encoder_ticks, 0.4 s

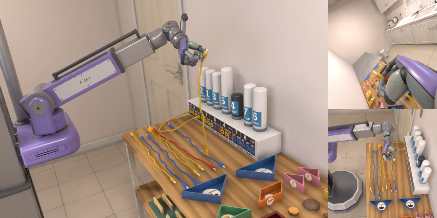R joints 17 110 122 -63 -86 153, 611 -379 485, 56 -75 -35, -83 -52 -20, 0, tips 18 37 105, 19 57 103, 7 32 69, -8 28 63, -17 31 55. Torso joints 707. Base. Camera -2 -1341 767, 37 85 -38, 89 -44 -11
2241,3302,122,1330,1066,3789,0,18,37,105,19,57,103,7,32,69,-8,28,63,-17,31,55,707,0,0,2048

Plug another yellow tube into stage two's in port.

2245,3335,49,1479,1299,3598,0,22,63,82,25,35,84,7,33,69,-8,28,62,-16,31,56,707,0,0,2048
